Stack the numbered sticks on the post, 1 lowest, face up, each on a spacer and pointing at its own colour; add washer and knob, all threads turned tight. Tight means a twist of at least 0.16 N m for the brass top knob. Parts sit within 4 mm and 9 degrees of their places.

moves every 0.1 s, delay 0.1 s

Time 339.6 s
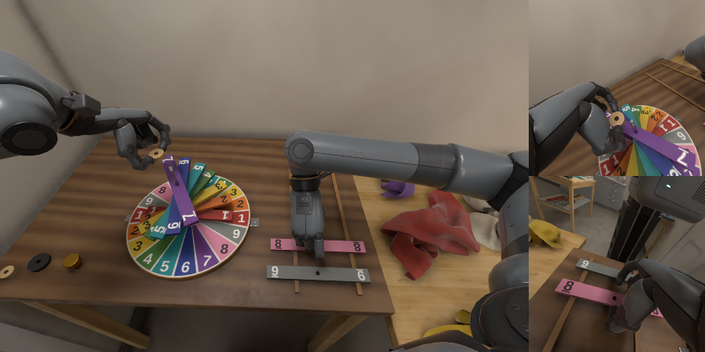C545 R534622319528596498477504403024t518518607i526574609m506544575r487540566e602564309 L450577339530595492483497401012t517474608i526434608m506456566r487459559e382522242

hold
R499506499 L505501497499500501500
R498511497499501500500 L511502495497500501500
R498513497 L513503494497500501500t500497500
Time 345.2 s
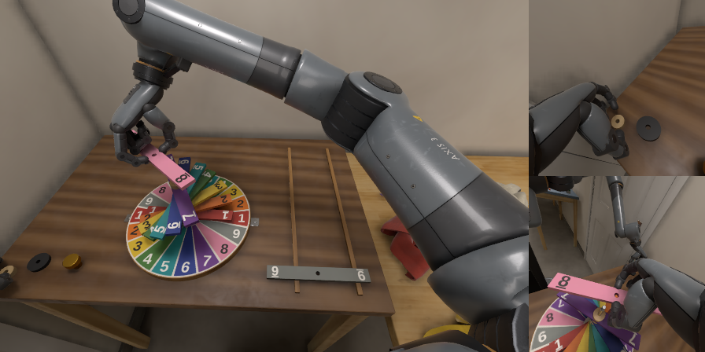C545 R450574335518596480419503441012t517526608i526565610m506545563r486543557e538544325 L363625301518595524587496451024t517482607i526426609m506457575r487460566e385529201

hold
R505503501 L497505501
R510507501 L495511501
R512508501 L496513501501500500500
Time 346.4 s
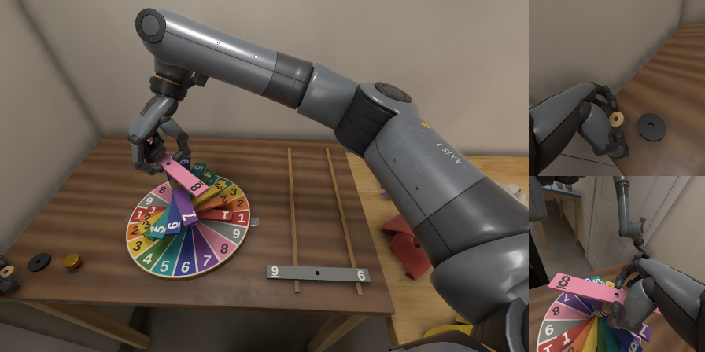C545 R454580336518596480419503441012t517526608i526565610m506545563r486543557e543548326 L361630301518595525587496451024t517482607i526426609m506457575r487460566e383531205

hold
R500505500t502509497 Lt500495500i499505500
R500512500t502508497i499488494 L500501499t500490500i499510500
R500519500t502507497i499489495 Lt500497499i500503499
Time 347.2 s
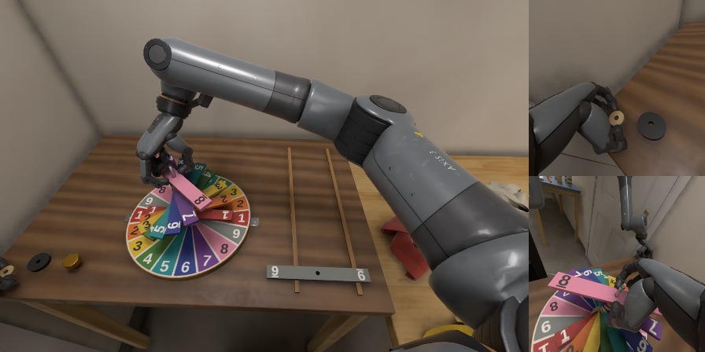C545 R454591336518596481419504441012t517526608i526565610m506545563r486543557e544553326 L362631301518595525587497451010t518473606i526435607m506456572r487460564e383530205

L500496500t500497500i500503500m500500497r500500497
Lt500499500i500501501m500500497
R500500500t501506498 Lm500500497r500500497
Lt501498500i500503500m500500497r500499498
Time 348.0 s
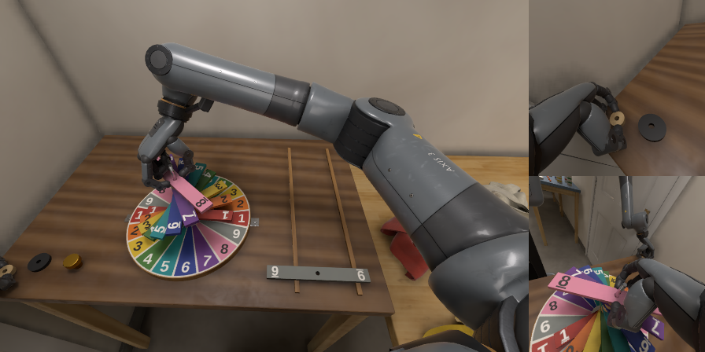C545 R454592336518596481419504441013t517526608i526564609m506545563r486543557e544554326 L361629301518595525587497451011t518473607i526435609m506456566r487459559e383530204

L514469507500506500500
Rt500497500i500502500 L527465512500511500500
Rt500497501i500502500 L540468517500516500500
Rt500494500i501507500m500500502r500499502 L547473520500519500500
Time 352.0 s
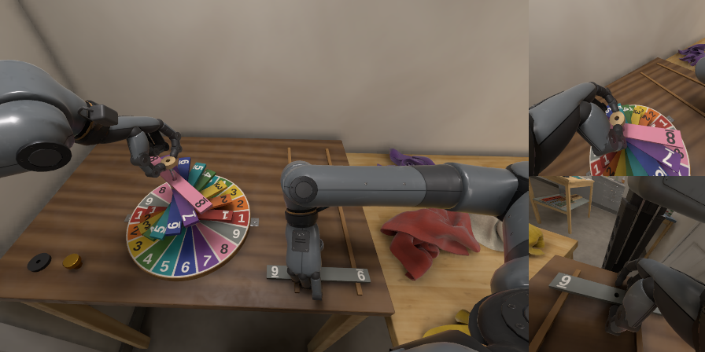C545 R531628302528596497477503403024t517519607i526574609m506544575r487540567e604567306 L455580336531595490483495402011t518473607i526435609m506455566r487458558e381526244

L500503500
hold
hold
hold
Rt500505500i499494499 L500508499
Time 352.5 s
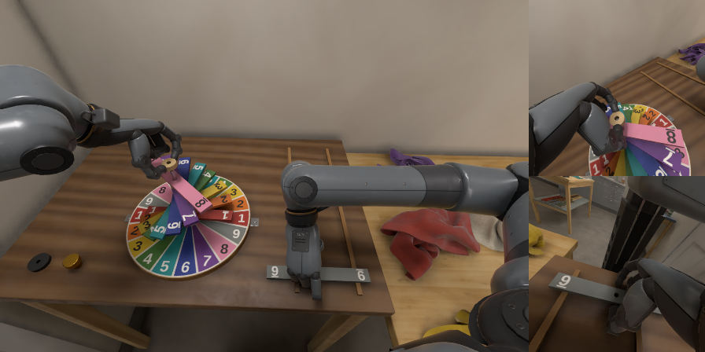C545 R531628302528596497477503403024t517519607i526574609m506544575r487540567e604567306 L455581336531595490483495402011t518473607i526435609m506455566r487458558e381527244

Rt500511500i499488499 L500517499501500501500t501497500i500504498e500502502
Rt500511500 L500521500
Rt500508500i499495500 L501520500
Rt501496499i500499499 L501512499
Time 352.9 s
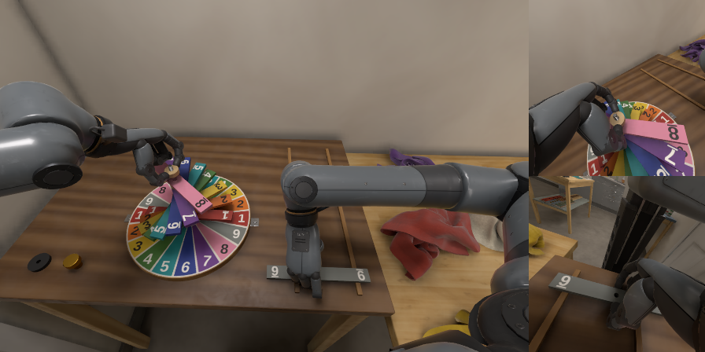C545 R531628302528596497477503403012t517526608i526565609m506544575r487540567e604567306 L455587336530595491483496401011t518473608i526435608m506455566r487458558e381528245

Rt501501498i499494497m500500498r500500498 L500504499
Rt501506497i499489495m500500497r500500497
Rt501509497i499490495
R500500500t501512496i499488495m500500497r500500497 Lm500500499
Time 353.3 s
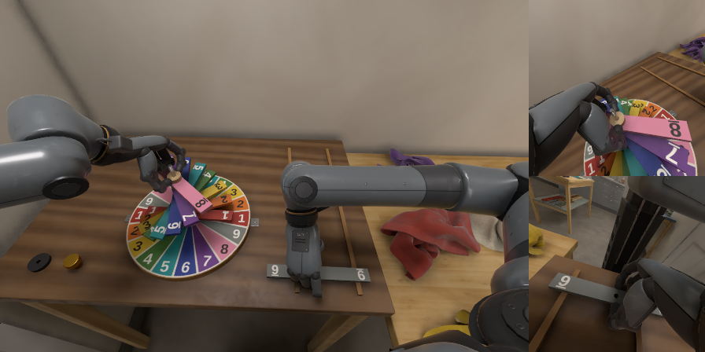C545 R531628301528596497477503403013t517525607i525564608m506544573r487540565e604567306 L455590336530595491483496401011t518473608i526435608m506455566r487458558e381529245

Rm500500497r500500497
Rm500500497 Li500503499
R500496500i499487494m500500497r500500497 Lt500499500i500501500
R500490500 Lt500501500i500499500m500500501
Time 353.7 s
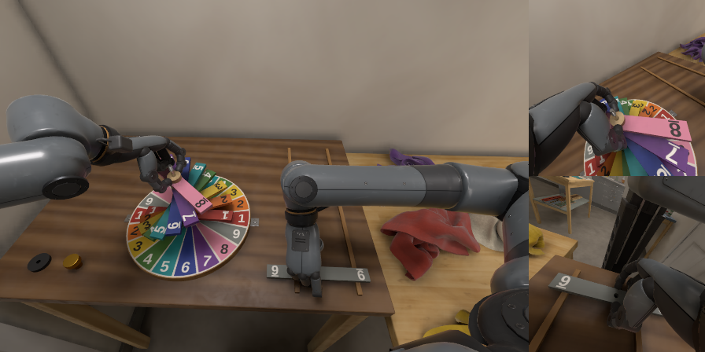C545 R531628302528596497477503403012t517526608i526564609m506544569r487540561e604566306 L455590336530595491483496401011t518473608i526435608m506455565r487458558e381529245

R498479501t502511496m500500497r500500497 Lt500502500i500499500
R495469502500501500500e499484505 Lt500503500i500498499
R487459505500503500500m500500497r500501498e493482510 Lt500503501i500498500
R480452509500504500500 Lt500506501i501494500m500500501r500500501
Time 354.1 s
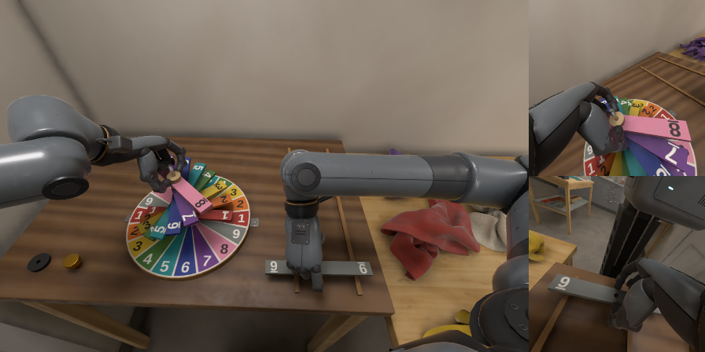C545 R530620302527596497477503403012t516526608i526564609m506544566r487540558e604562307 L455590336530595491483496401014t517475608i526433608m506455566r487458558e381529245

R474450511500505500500 Lt500509501i501490501m500501505r500501504
R471452512499505499500m500501498r500501499 L499499501t500509500m500500506r500501505
R467454514499506499500 L493492503m500500506r500501506
R463458516500506500500 L483485505t500502499i500498500m500500504
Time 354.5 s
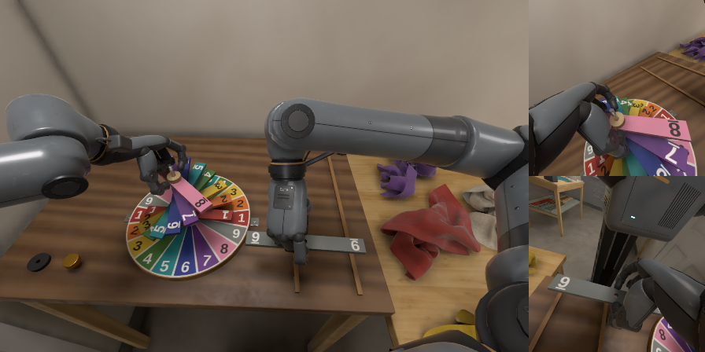C545 R520598306527596495470504405012t516526608i526564609m506544564r487542557e596556314 L455590336530595491483496401026t517483609i527424609m506456570r487459562e381529245

R460463517500506500500e463487520 L469480506500499500500i500499500r500500503
R457468518500506500500 L457478504500496501500m500500502
R452473519500506500500 L451479493500492502500r500500501
R450480520500506500500 L450484482501489502500
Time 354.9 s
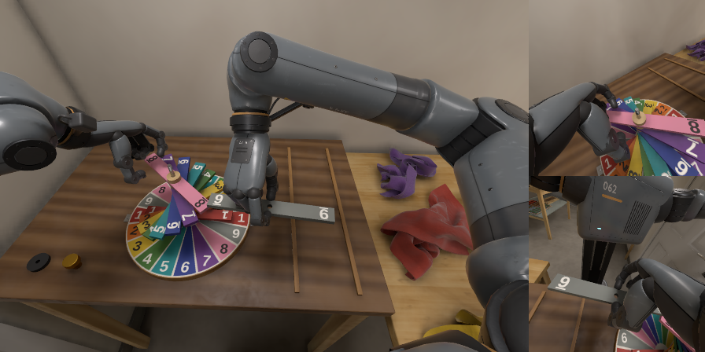C545 R502581313527596492462503408012t516526608i526564609m506545563r487542557e580551323 L443582338530595492486496401030t517485608i527422609m506456574r487460566e380526239

R449486521501506500500e451490511 L450495476501487503500
R448492521501506501500e452489506 L451507474500486503500
R447497522501506501500 L453519475500486503500
R447501523501506501500 L455527477499487503500
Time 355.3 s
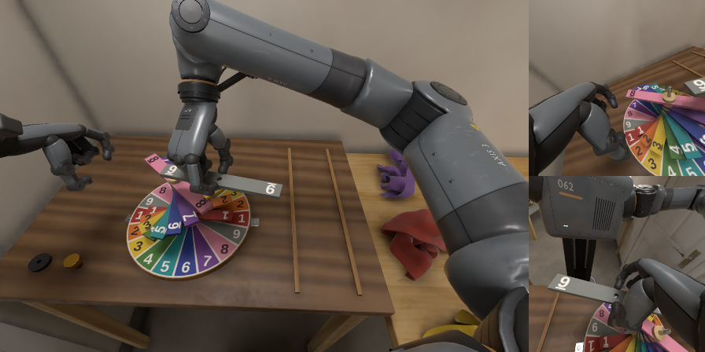C545 R477574323526596489453503412012t516526608i526564609m506545563r487542557e552546327 L418581328527596500508497400030t517485608i527422609m506456575r487460566e381526215

R449502523501505501500 L458532479499487503500
R452502521501505501500 L460535479500487503500e507503477
R462501516502504500500 L462536479500488502500
R475501511502503500500 L462536480500488502500
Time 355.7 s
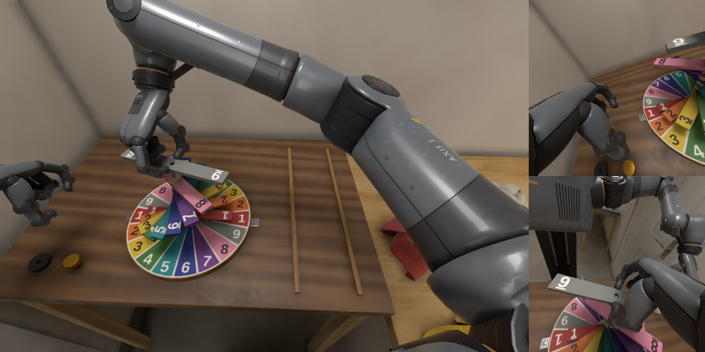C545 R457574330525596487447503416012t516526608i526564609m506545563r487542557e535544324 L402593319523597503525497403030t517485608i527422609m506456575r487460566e384527206

R488501506 L462538480499488503500
R497501503 L464538480499488503500
L467538482499489503500
R501500501 L471538485500491502500
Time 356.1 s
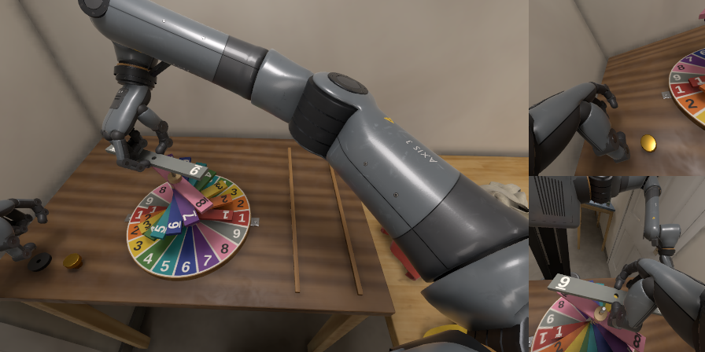C545 R450574333525596487444504417012t516526608i526564609m506545563r487542557e525542321 L385609311519598506543498410030t517485608i527422609m506456575r487460566e386526202

L481533490500494501500
L491525494
L497513498500499501500
L500504500
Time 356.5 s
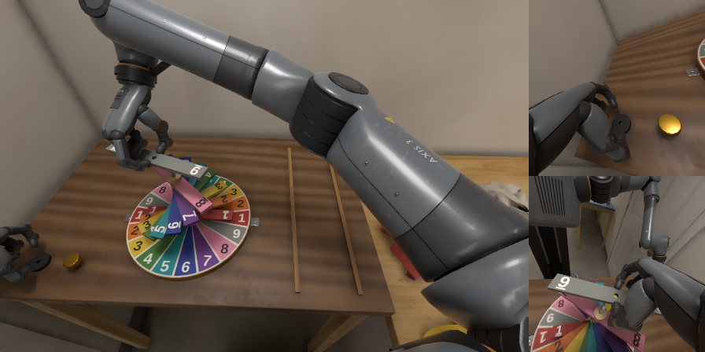C545 R450574333525596488444504417012t516526608i526564609m506545563r487542557e526542321 L376624306516598508551498414030t517485608i527422609m506456575r487460566e384528205

hold
hold
R505503502500500501500 L498505501
R509506504 L496511503
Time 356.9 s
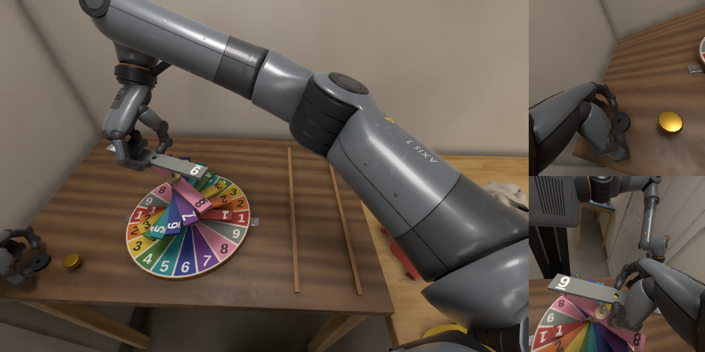C545 R450574333525596488444504417012t516526608i526564609m506545563r487542557e525542321 L375625306516598508552499414030t517485608i527422609m506456575r487460566e383528205

R511507505500500501500 L498513503499500500500
R510507504e512501504 L500512501
R506507502 L500507499
R502506500 L500502499
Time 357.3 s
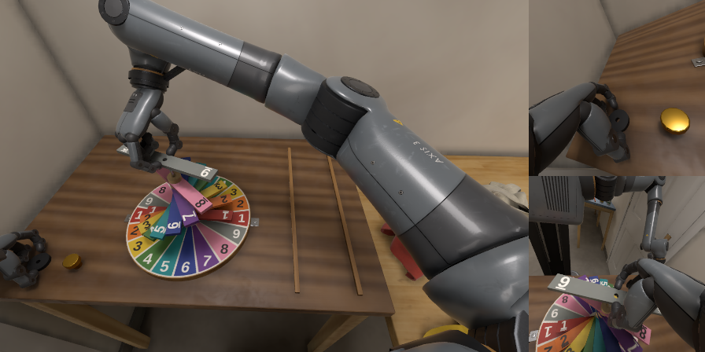C545 R454578335524596488444503417012t516526608i526564609m506545563r487542557e531544323 L374631307515599507552498414030t517485608i527422609m506456575r487460566e381530209

R500505499
R500504500
R500503501
hold
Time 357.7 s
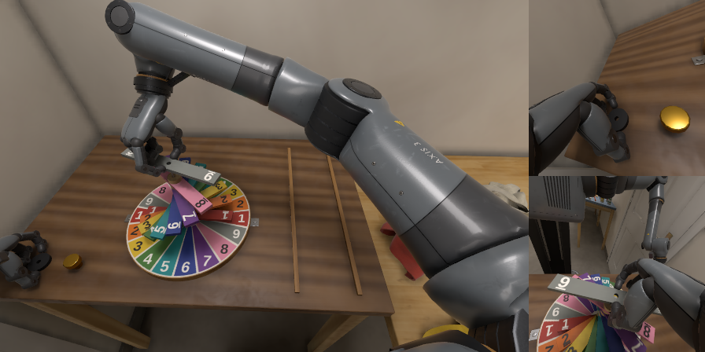C545 R454580335524596488444503417012t516526608i526564609m506545563r487542557e531545323 L374631307515599507552498414030t517485608i527422609m506456575r487460566e381530209

hold
hold
R500506500t503510496r500501500 Lt500495500i500505501
R500513500t503509496i499488494 L499501500
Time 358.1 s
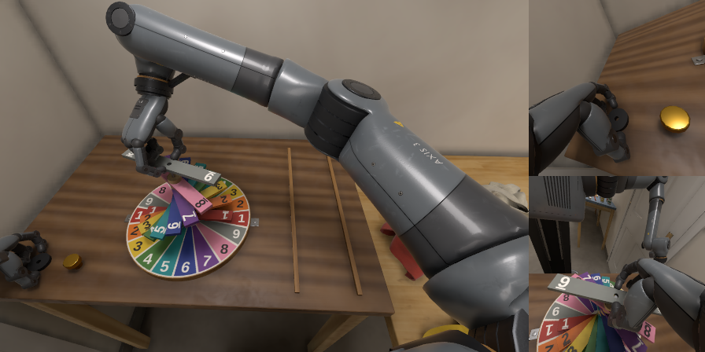C545 R454581335524596488444503417012t516526608i525564609m506545563r487542557e531545323 L374631307515599507552498414030t517485608i527422609m506456575r487460566e381530210

R500516499t503508497i499489495
R500515499t502507497 L500501500t500497500i500505500
R501510500i499490495 Lt500500499i500502499
Lt500497499i500504499m500500498r500500499
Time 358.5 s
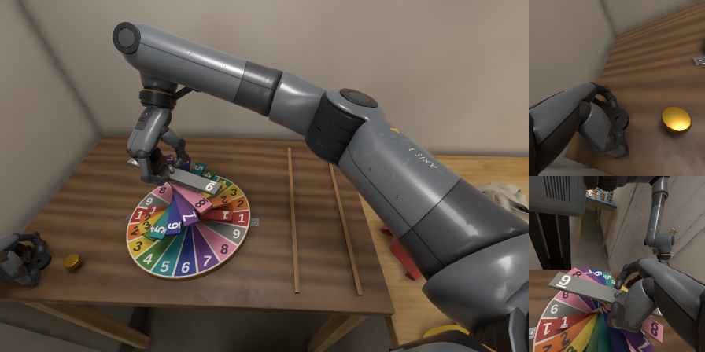C545 R454587335524596488444503417012t517526608i525564609m506545563r486543557e532549323 L374631307515599507552498414023t517481608i526427609m506456575r487460566e382530209

L501499499t501494498i500506498m500500497r500500497
Rt502506497 L500497499
L500497500501501500500t501492499i500508498m500500497r500500497
Lt501494499i500506498m500500497r500500497
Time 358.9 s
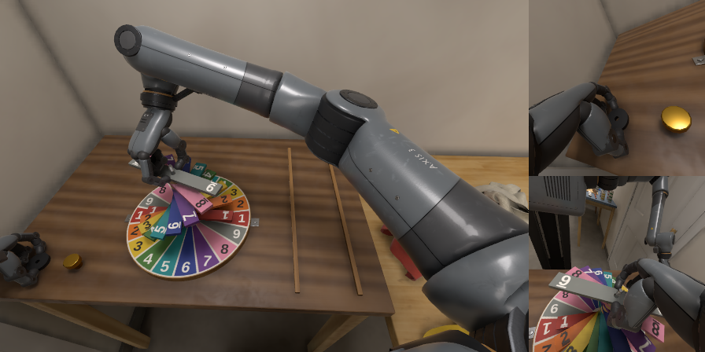C545 R455587335524596488444503417012t517526608i526564609m506545563r486543557e532549324 L374630307516599507551498414021t517480607i526428608m506456572r487460564e382530209

L501499500500500500500t501497500i500504500m500500497
Li500503500m500500497r500500497
Lm500500497
Lm500500497r500499498
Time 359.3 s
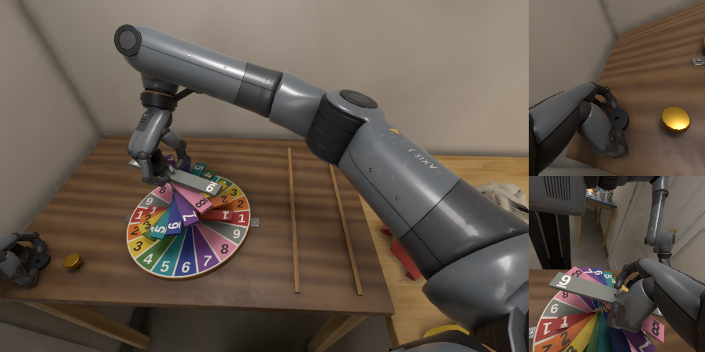C545 R455587335524596488444503417012t517526608i526564609m506545563r486543557e532549324 L374630307516598507551498414022t517480608i526428609m506456569r487460560e382530209

hold
hold
L501499500
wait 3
Rt501503499i500495498 L500490500
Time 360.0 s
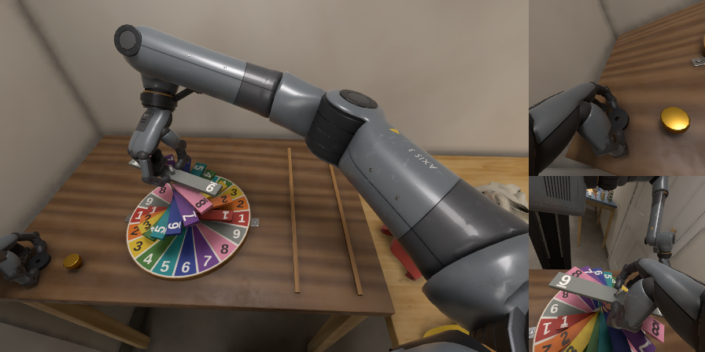C545 R455587335524596488444503417012t517526608i526564609m506545563r486543557e532549324 L375630307516598507551498414022t517480608i526428609m506456566r487459559e382530209

Rt499500500i500499500 L502480501
Rt500499500i500501500 L508472504500502500500
Rt500498500i500502500 L515468507500505500500e506496488
Rt501497500i500502499 L522465510500508500500e505498489
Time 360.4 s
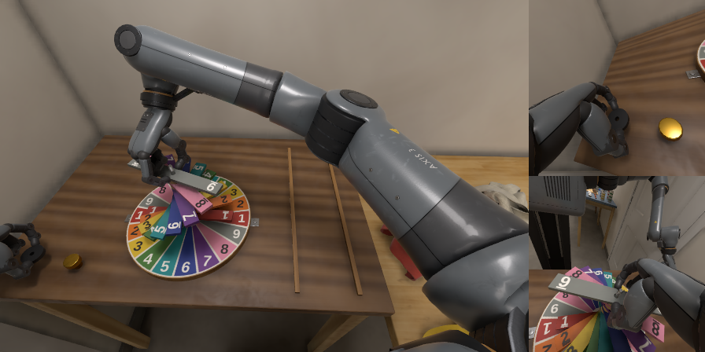C545 R455587335524596488444503417014t516525608i526565610m506545563r486543557e532549324 L377620308516598507549498413022t517480608i526428609m506456566r487459559e384528206

Rt500496501i500503500 L527464513500510500500
R500500500t500492501i501509500m500499504r500499504 L531465514500511500500
R498499501t500495500i501508500m500498507r500499505 L533467515500511500500
R492492504t501498499i501505500m500498508r500499505 L534468516500511500500
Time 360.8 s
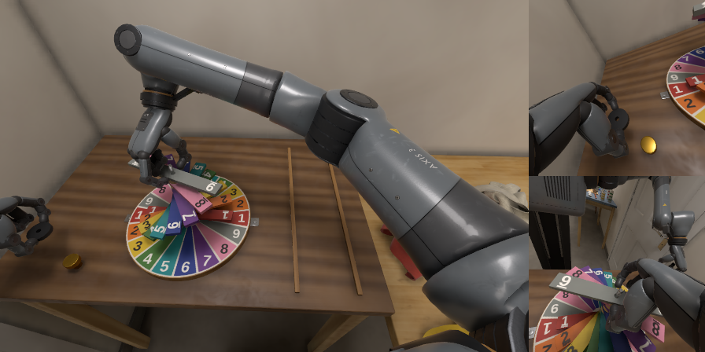C545 R454587335524596488444503417024t517518609i526573610m506544566r487542560e531549323 L391603315517598505533499406022t517480608i526428609m506456566r487459559e385527203

R487484507501502501500m500500506r500499505 L534468516500512500500
R490477510501506501500t500501499m500501505r500499504 L535469517500512500500
R502473512501511501500r500499504e507483503 L536471517500512500500
R524477509501515502500e542487514 L537474517500512500500
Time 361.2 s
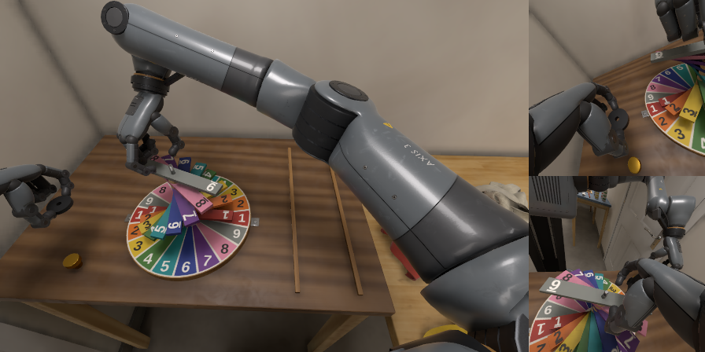C545 R451579339522597487439503421024t517518608i526574609m506543573r487541565e527545322 L405591321517598502518499402022t517480608i526428609m506456566r487459559e384527207

R544484503501517502500m500500501e570496517 L537477516500511500500
R556491499501519502500m500500501e582502511 L540480517500511500500
R559495498501520502500e584502500 L542481518500512500500
R560499497501521501500 L542485519500512499500
